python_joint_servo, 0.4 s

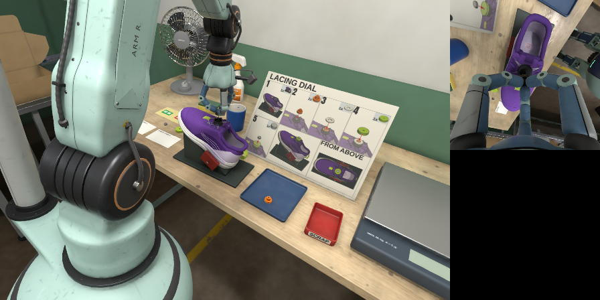R joints -14 12 114 -2 49 -158, 409 99 203, 0 -1 -100, -99 12 0, 6, tips 0 -12 132, 9 5 132, -10 6 132. Torso joints 306. Base. Camera -149 -314 572, 67 45 -59, 60 -80 6
arm.servo_j([-0.243, 0.206, 1.981, -0.041, 0.859, -2.750])
arm.gripper.move(0.006)
arm.move_thumb(0.000, -0.012, 0.132)
arm.move_index(0.009, 0.005, 0.132)
arm.move_middle(-0.010, 0.006, 0.132)
torso.move(0.306)
base.move(0.000, 0.000, 0.000)

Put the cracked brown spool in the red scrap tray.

arm.servo_j([-0.160, 0.163, 1.992, -0.029, 0.889, -2.729])
arm.gripper.move(0.000)
arm.move_thumb(0.000, -0.004, 0.127)
arm.move_index(-0.003, -0.002, 0.123)
arm.move_middle(0.003, -0.001, 0.123)
